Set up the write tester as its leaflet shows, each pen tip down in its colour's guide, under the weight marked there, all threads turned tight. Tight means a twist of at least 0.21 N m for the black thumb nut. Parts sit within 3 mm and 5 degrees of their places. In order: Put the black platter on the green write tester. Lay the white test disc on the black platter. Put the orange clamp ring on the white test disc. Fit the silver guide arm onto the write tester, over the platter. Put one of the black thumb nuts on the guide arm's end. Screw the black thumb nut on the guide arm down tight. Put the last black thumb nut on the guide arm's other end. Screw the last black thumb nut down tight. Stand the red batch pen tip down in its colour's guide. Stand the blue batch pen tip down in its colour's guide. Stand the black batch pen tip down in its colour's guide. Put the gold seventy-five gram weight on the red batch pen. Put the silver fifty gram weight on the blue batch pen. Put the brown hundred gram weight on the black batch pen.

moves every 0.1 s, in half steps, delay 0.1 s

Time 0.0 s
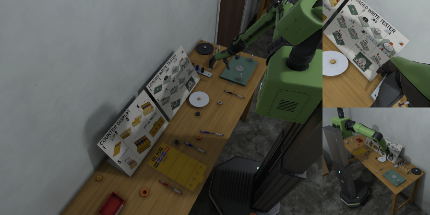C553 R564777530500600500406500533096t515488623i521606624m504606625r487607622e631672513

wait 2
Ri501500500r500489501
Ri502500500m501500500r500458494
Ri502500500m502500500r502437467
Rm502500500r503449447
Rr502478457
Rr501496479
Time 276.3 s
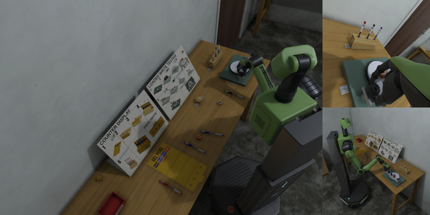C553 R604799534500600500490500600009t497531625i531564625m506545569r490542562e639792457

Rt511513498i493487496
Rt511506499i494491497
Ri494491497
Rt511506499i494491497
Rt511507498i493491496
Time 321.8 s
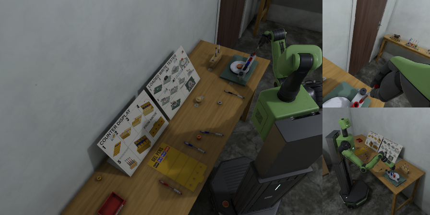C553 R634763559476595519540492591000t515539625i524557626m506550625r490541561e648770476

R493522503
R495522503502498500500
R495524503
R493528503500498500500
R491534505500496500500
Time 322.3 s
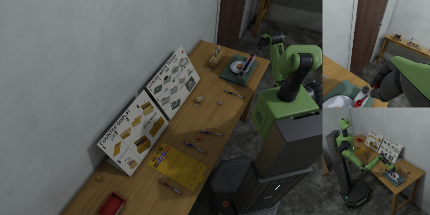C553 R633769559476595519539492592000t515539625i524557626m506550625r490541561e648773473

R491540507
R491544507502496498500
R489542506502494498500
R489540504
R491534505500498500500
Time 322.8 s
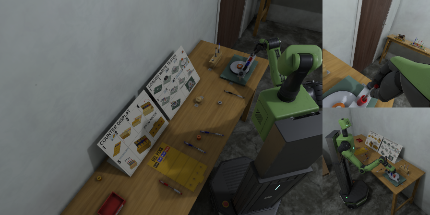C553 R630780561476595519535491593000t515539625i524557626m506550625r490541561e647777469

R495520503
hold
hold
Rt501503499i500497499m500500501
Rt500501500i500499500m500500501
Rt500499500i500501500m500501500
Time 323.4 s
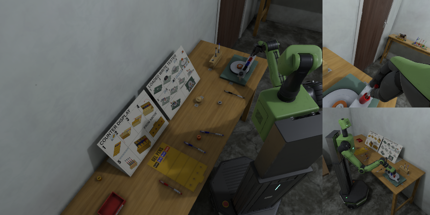C553 R629783562475595519534491593000t515539625i524557626m506550625r490541561e646779468

Rt500498500i499502500m500502499
R500500500t500497500i500504500m500504500
Rt500495500i500504500m500505500
Rt500490499i500510499m500516500r500499502
Ri500506499m500513500r500499504
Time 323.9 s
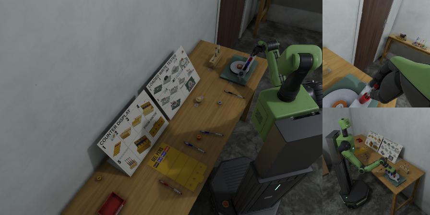C553 R629783562475595519534491593006t515536625i524561626m506553625r490541561e646779468

Rt500494500i500503500
Rr500500503
R500498500
R503484496
R507466495500504500500
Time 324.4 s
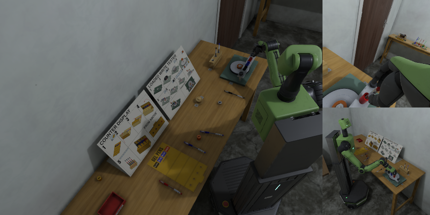C553 R629783562475595519534491593024t515527625i524566626m506566625r490540565e646779468

R511452494498506502500
R511448494498506502500
R509454493
R507466495500504500500
R503480496
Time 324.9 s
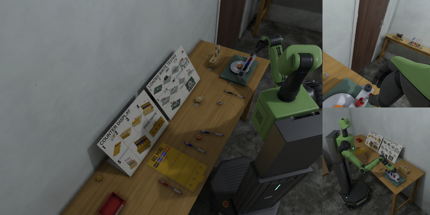C553 R632772560475595519538492592024t515527625i524566626m506566625r490540566e647775472

hold
hold
hold
R500500500 B500500503
B500500512
B500500526
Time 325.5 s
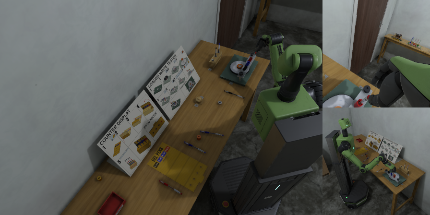C553 R632770560475595519539492592024t515527625i524566626m506566625r490540566e647774473

R496500501500500500500 B500500541
B500500553
B500500562
R498500500 B500500570
B500500576
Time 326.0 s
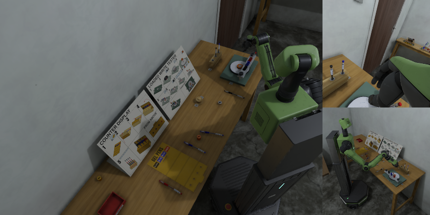C553 R605770562472595515524492597024t515527625i524566626m506566625r490540566e634774478

B500500578
B500500578
B500500576
R500500500500500500500 B500500572
B500500563
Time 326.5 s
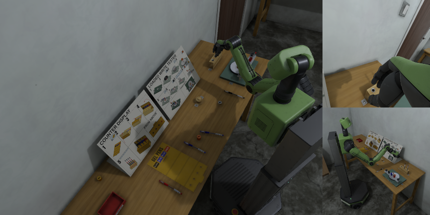C553 R557770554469595507497492600024t515527625i524566626m506566625r490540566e607774482

B500500553
B500500542
R502498498 B500500530
B500500515
R504500501
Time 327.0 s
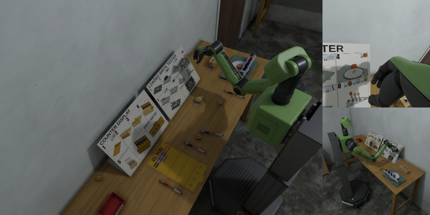C553 R527770543469595501479492597024t515527625i524566626m506566625r490540566e590774480

hold
R502500500500500500500
hold
hold
R512500514498506498500t500497500i500503500m500503500
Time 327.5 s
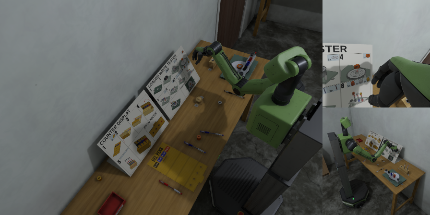C553 R526770542469595501478492597024t515527625i524566626m506566625r490540566e589774480

R527502533497512495500
R542504553495516493500
R552506565493520491500
R561506575494522489500
R564506581496520487500
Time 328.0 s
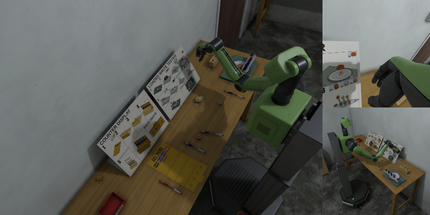C553 R533771550473596501487495599030t515524625i524569626m506569625r490540566e593770486

R567508584496518487500
R568508582498516488500
R568508582498512488500
R568508582500508486500
R568508582500504486500
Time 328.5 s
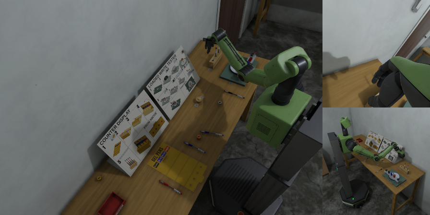C553 R552773573485599500504500600030t515524625i524569626m506569625r490540566e599760497

R566510580502502488500
R562508577502498488500
R559508570502494488500
R549506559502492490500
R537506545501492492500
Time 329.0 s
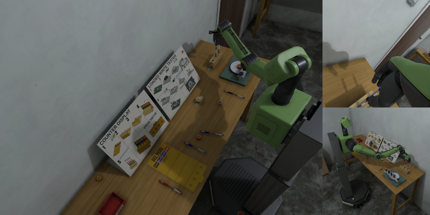C553 R569775593496600500504500600030t515524625i524569626m506569625r490540566e603747505

R524504528501494496500
R515502519502496498500
R507500509502498498500
hold
hold
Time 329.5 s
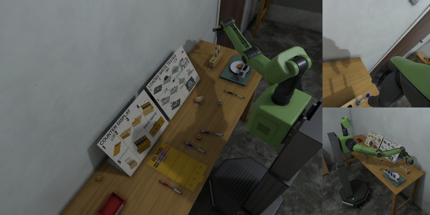C553 R575776600500600500499500600030t515524625i524569626m506569625r490540566e603739508

hold
R500518500
R500536500
R500548498
R500544500
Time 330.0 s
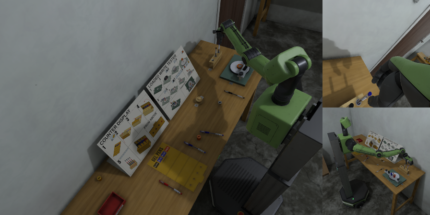C553 R575781600500600501499499600030t515524625i524569626m506569625r490540566e603741508

R500540500
R498532500
R498518498
hold
hold
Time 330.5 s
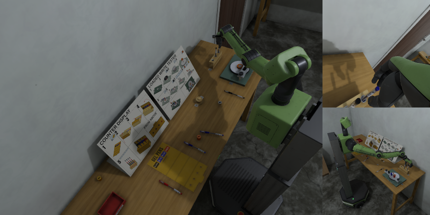C553 R575789600500600501499499600030t515524625i524569626m506569625r490540566e603743507

Rt500506500i500494500m500496500
Rt500507500
Ri500494500m500495501
Rt500505499i500493499m500495500
Rt500505500i500494500m500495500
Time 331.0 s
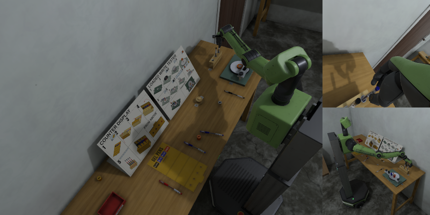C553 R575789600500600501499499600018t515531625i524563626m506564626r490540566e603743507

Ri500494500m500494500
Rt500504500i500495500m500495500
Rt500505500i500494500m500495500
Rt500505500i500494500m500494500
Rt500505500m500494500
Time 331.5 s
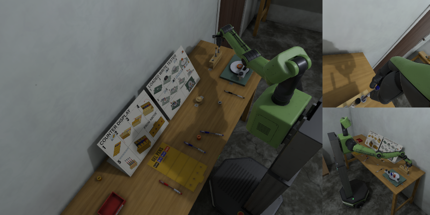C553 R575789600500600501499499600003t515537625i524554626m506556626r490540566e603743507

R500500500t500503499m500499499
Rt501505498i499498499m500499498r500500498
Rr500500497
Rt500507498i499496498m500495498
Ri499496499r500500497
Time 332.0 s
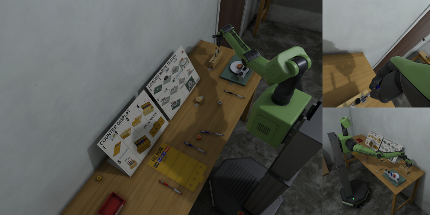C553 R575789600500600501499499600000t515539624i524552626m506556625r490540563e603743507

hold
hold
R500484500
R500466500
R500450500
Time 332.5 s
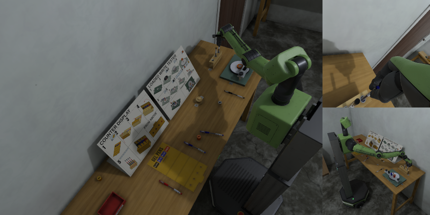C553 R575787600500600501499499600000t515538625i524551626m507555626r490540561e603743507

R500444500
R500442500
R500442500498498500500
R500442500498496500500
R500444500
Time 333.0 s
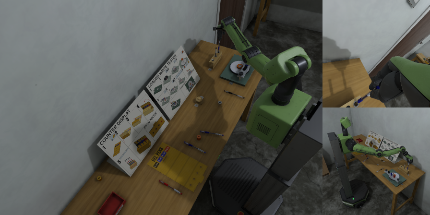C553 R575773601500600500498500600000t515538625i524551626m507555626r490540561e603738508

R500454500500498500500
R500466500500498500500
R500484500
hold
hold
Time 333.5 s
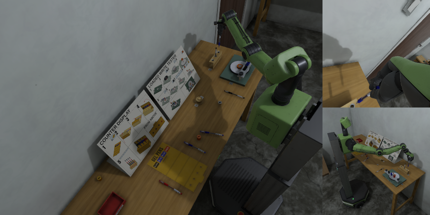C553 R575764601500600500496500600000t515538625i524551626m507555626r490540561e603733509

hold
B500500494
B500500482
B500500468
R504498501 B500500455
R506498501 B500500445
B500500436
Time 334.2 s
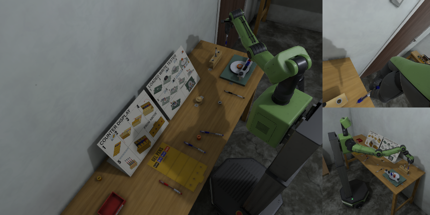C553 R593764602500600500504500600000t515538625i524551626m507555626r490540561e613733509

B500500429
B500500423
R502500498 B500500420
B500500420
B500500422
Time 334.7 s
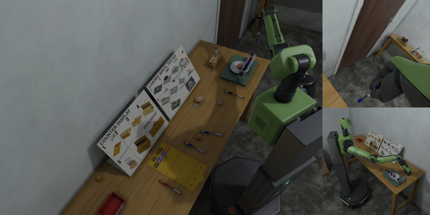C553 R649764599500600500530500595000t515538625i524551626m507555626r490540561e644733504

R498498500 B500500426
B500500432
B500500441
R498500500 B500500451
R496500499 B500500462
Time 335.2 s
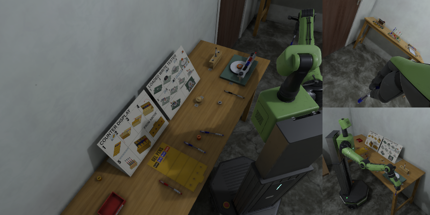C553 R703764581500600500553500585000t515538625i524551626m507555626r490540561e673733490

B500500475
R496500501 B500500489
R494500501
hold
R498500500
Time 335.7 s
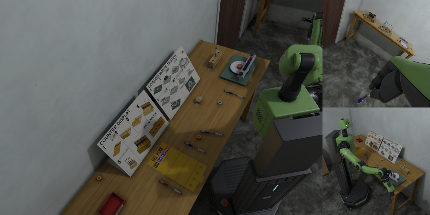C553 R717764573500600500560500580000t515538625i524551626m507555626r490540561e681733485

Ri500498499r500501499
hold
hold
hold
R486494498
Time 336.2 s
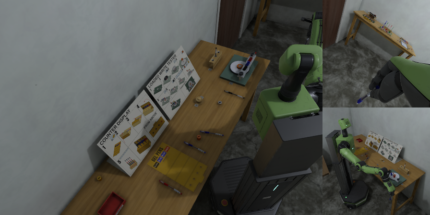C553 R717764573500600500560500580000t515539625i525550626m507555626r490541560e681733485

R471486493
R449482488
R432480483502500502500
R414484478503502505500
R407488473505502507500
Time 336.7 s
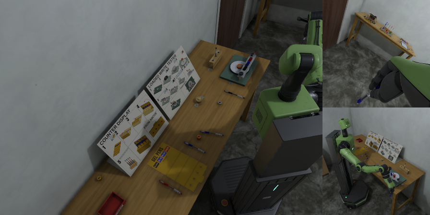C553 R707761571500600501560500580000t515539625i525550626m507555626r490541560e679740484

R400496469505500509500
R396500469507498509500
R392502468507496509500
R392502466507492509500
R392500466507488509500
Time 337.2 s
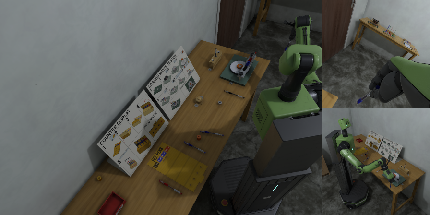C553 R681759563493600507560499580000t515539625i525550626m507555626r490541560e671755480

R390502468509484510500
R390502468509480508500
R392502468509476508500
R392502468511474506500
R394504469511470506500t501506498i499499500
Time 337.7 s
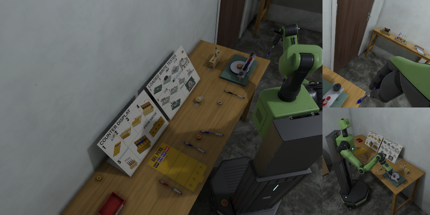C553 R653760555485598513547495588000t515539625i525550626m507555626r490541560e658766476

R403502472510470502500
R418500479508472499500
R437502486506478499500
R457500493504484499500
R478500496
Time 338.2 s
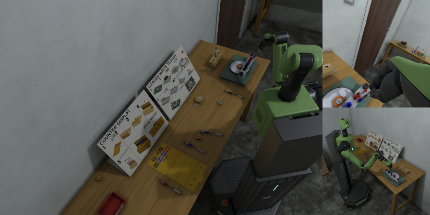C553 R631760549480596517524488596000t516539624i525551626m507555626r490541560e645773471

R492500499
hold
hold
R496510501498500502500
R496520501496500501500
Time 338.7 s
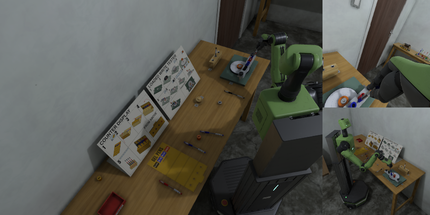C553 R628760549479596517521487597000t516539624i525551626m507555626r490541560e643774471

R495526503
R495522503
R495522503500498500500
R495522503
R493524503502498500500
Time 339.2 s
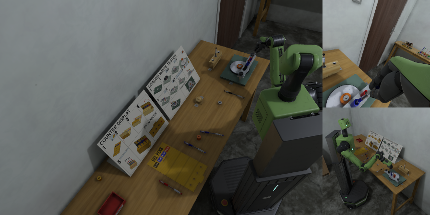C553 R627767549479597515520489597000t516539624i525551626m507555626r490541560e642776469

R493526503502498500500
R491534505502496498500
R491540507
R491544507500496500500
R489542504
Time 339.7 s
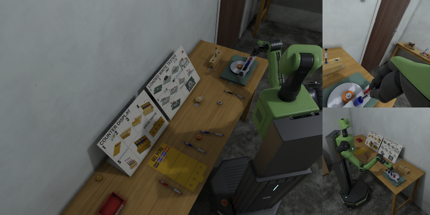C553 R625775551479596516517488598000t516539624i525551626m507555626r490541560e642779465

R491538505500496500500
R493532505
R495520503t499506498i499497499
hold
R500500500502500500500
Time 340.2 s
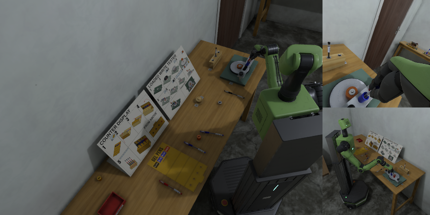C553 R623783552479596515515488598000t516539624i525551626m507555626r490541560e641782461

hold
hold
Rt500505499i499499500m499497499
Rt500502500i500499500m500499500
Rt500499500i500501500m500501500
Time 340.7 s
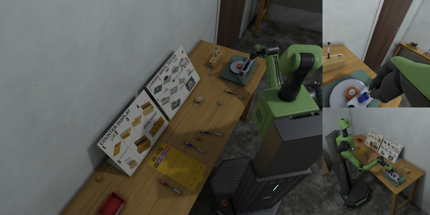C553 R623783552479596516515487598000t515538625i524551626m506555626r490541560e641782461

Rt500498500i501504501m501502500
Rt500497499i501506501m500503499
Rt500495500i501507501m500504500
Rt500489500i499512499m500511500r500499503
Rt500492500i499512500m500509500r500499504
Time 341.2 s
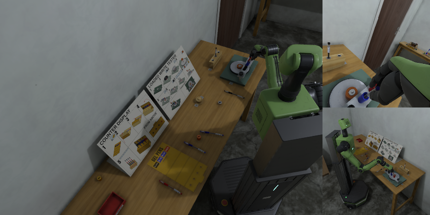C553 R623783552479596516515487598010t515534624i526558627m507559626r490541560e641782461

Ri499508499m500505500r500499504
Ri499502499r500500503
hold
hold
R500496500
R503482496
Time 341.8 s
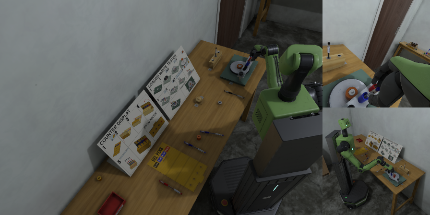C553 R623783552479596516515487598024t515527624i524566625m507566626r490540566e641782461

R507466495498502500500
R511454494498504502500
R511448494500506502500
R509454493
R507466495500502500500
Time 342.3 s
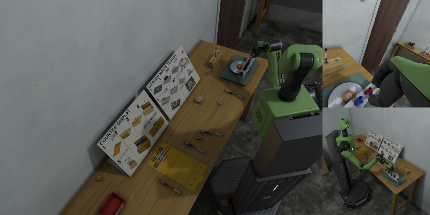C553 R625773550478596516518488598024t515527624i524566625m507566626r490540566e641779465

R505482497498502500500
hold
hold
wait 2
B500500501
B500500508
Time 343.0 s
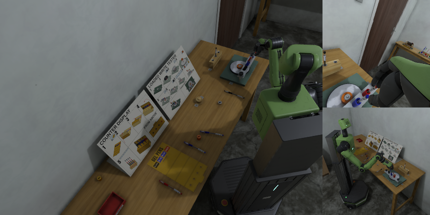C553 R626770550478596516519489597024t515527624i524566625m507566626r490540566e642778467

B500500522
R496500501 B500500539
B500500553
B500500563
R498500500 B500500570
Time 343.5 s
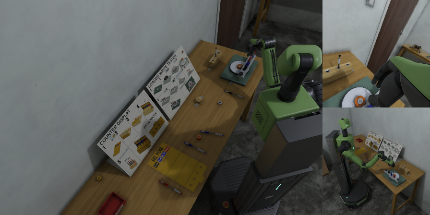C553 R610770551477596513510489599024t515527624i524566625m507566626r490540566e634777470

R498500500500500500500 B500500574
B500500575
B500500570
B500500561
R502498498 B500500550
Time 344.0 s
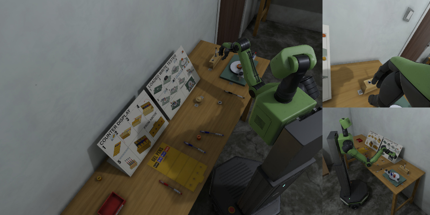C553 R567770546474596507484489598024t515527624i524566625m507566626r490540566e611777474

B500500537
R502500500 B500500521
R502500500
R504500501
hold
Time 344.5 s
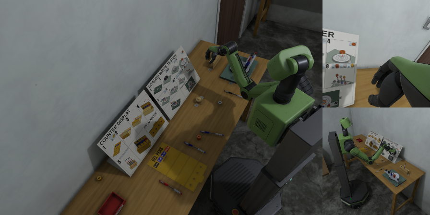C553 R549770541474596504472489595024t515527624i524566625m507566626r490540566e601777474

hold
hold
R505502517498504498500t500497500i500503500m500503500
R514504539497508495500
R522506562497510491500
